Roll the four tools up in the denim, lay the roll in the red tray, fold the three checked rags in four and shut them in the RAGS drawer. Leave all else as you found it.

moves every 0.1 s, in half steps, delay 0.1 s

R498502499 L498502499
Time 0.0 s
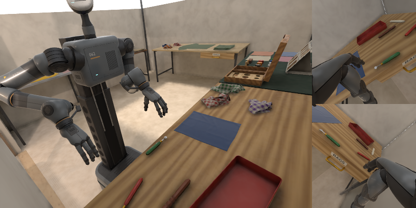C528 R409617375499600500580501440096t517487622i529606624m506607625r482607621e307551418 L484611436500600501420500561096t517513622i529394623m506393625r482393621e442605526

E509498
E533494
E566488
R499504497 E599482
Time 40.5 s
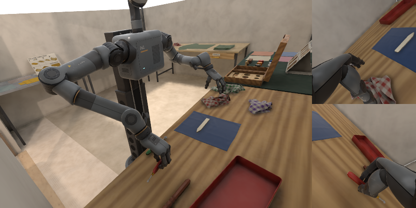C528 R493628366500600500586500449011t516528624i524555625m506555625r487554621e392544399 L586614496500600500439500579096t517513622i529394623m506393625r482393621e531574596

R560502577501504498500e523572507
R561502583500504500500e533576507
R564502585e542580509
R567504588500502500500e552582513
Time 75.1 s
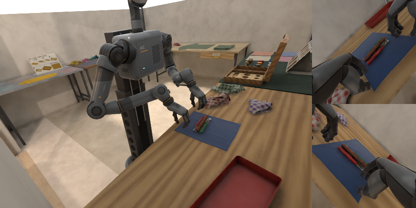C528 R520634434501600500589499454029t517524624i526569625m506569625r485570621e410594427 L552633475500600500439500579028t517475623i525431625m506431625r485430621e519591581

R492520501 L488520490
R497512500 L495512496
L498506499
hold
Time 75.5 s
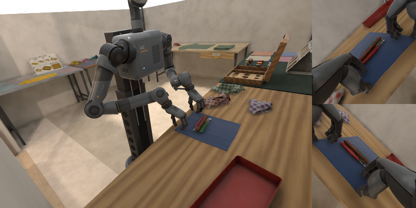C528 R518637435500600500589500454029t517524624i526569625m506569625r485570621e408592427 L549637472500600500439500579029t517476623i526431625m506430625r485430621e517593579

hold
R501506498 L501506498
R503512497e504500493 L501512498
R505516497 L501516498
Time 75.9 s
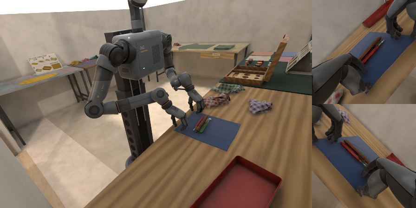C528 R518638434500600500589500454029t517524624i526569625m506569625r485570621e408593427 L549638472500600500439500579029t517476623i526430625m506430625r485430621e517593579

R505514497 L504516498
R504514498 L504514498
R501514498 L501512498
R501510498 L500510500
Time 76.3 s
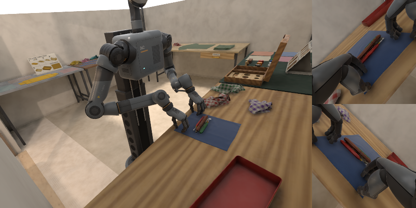C528 R519641434500600500589500454029t517524624i526569625m506569625r485570621e409593426 L550641472500600500439500579029t517476623i526430625m506430625r485430621e517593579

hold
hold
R501506498t500506500i500495500m500494500r500496500 L501506498500500500500t500495500i500505500m500505500r500505500
R503506497500500497500 L503506497498500499500
R503506497t500506500i500495500m500494500r500496500 Li499506500m500505500r500505500
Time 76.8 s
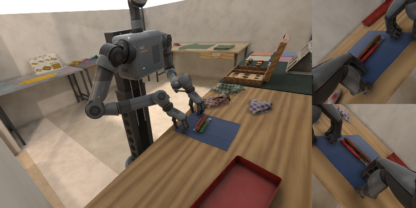C528 R519641434500600500589500454027t517524624i525568625m506568625r485569621e409593426 L550641472500600500439500579028t517476623i525431625m506431625r485431621e517594579

R503508497498500499500t500506500i500495500m500494500r500496500 L504508498498500499500t500496500i499506500m500505500r500505500
R504508495498500499500t500506500i500495500m500494500r500496500 Lt500496500i499506500m500505500r500505500
R504508495498500499500t500506500i500495500m500494500r500496500 L505508497498500499500t500496500i499506500m500505500r500505500
R504508495498500499500t500507500i499495500m500494500r500496500 L505508497t500495500i499506500m500505500r500506500
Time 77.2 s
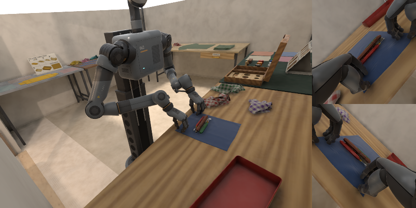C528 R519641433501600500589499455016t517530624i525562625m506561625r486564621e409593426 L550641471501600499439501579018t517472624i525438625m506437625r486437621e517594578

R504508495498500499500t500507500i499495500m500494500r500496500 L507508498498500499500t500495500i499506500m500505500r500505500
R504508495t500507499i499494500m500494499r500495500 Lt500494500i499507500m500505500r501506500
R504508495498500499500t500508499i499494500m500494499r500495500 L506508500498500499500t500494500i499507499m500505500r501506500
Rt500507499i499494499m500495499r500495500 L504508498t500494500i499506499m500505500r501506500
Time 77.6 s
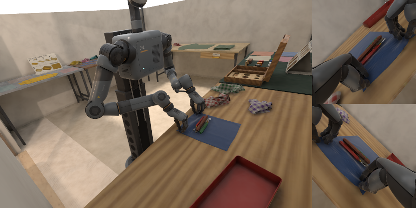C528 R520641433502600499589497455000t516537624i524555625m506552625r486558621e409593426 L551641470501600498439503579005t516467624i524446625m506445625r487445621e517594578

Rt501506500i499494499r500495500 Lt501494500i500504499m500505500r501506500
Rt501508497i500494498r501492500 Lt501493499m500505499
Rt502518493i499489496m500493497 Lt501492499
Rt504528488i499484493m500490495 Lt501492499m500502500
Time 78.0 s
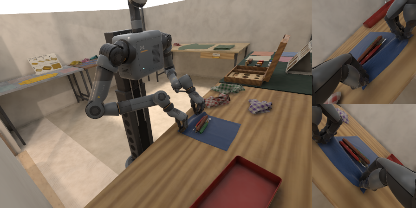C528 R521641432503600498589497455000t516539625i524551625m506551626r487552621e409593426 L552641470502600497439503579000t516463624i524451624m506451625r487452622e517594578

Rt504528488i499484493m500490495 Lt501492499
Rt504527488 Lt501491497i500505498m500502499
Lt502481493i499511496m500506497
Lt504472488i499517493m500509496
Lt505472487i499517492m500509495
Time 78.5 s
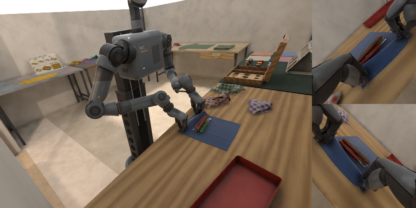C528 R521641432503600498589496455000t516543624i524550625m506550626r487547621e409593426 L552641470502600497439503579000t516459624i524450625m506451625r487453621e517594578

hold
hold
hold
R500504500 L502504501
R500502500 L502500501
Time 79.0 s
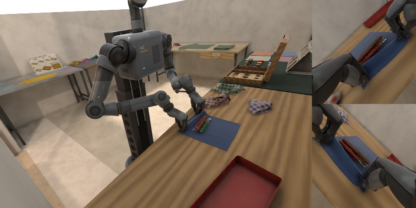C528 R521641432503600498589496455000t516543624i524550625m506550626r487547621e409593426 L552641470502600497439504579000t515457624i524450625m506452625r487453621e517594578

R500496500m500489494 L502494501t505474488
R498490499 L500490500
R498488499 L500488500
R499488502 L500488500
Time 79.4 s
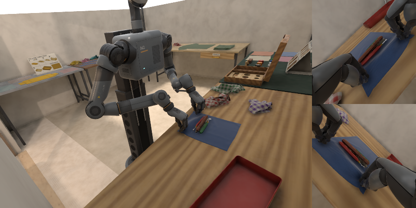C528 R521640432503600498589497455000t515544623i524550625m506551626r487547621e409593426 L552640470502600497439503579000t516457623i524450625m506452625r487453621e517594579

R502490501 L500490500
R500494500 L500494500t501501500i500499500m500497500r500496500
L500498500
Lt501500500
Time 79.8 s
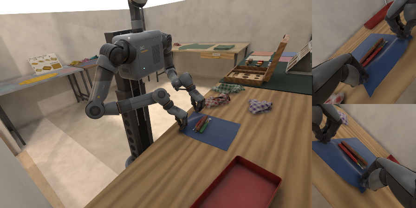C528 R521637432503600498589497455000t515544623i524550625m506551626r487547621e409593426 L552637470502600497439503579000t516457624i524449625m506451625r487452621e517593579

R500502500 Lt502491497i500505498m500502499
Lt501492498i500504498m500502499
Lt501497499i500502499m500500499
Lt501499500i500501500m500499500r500499500
L502504501500498500500t501508501i501492501m500490501r499490501
